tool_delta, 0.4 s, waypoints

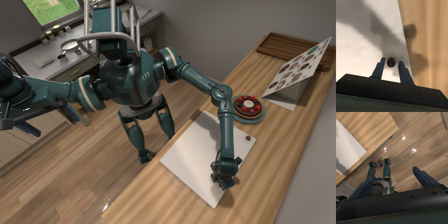R -389 363 252, 0 100 0, -92 0 -40, 110. L 155 800 177, 1 100 0, 33 0 -95, 36. Base. Camera 833, -9 80 60, 99 11 0

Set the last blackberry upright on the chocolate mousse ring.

R500500500 L500500500500500500483 B500500500
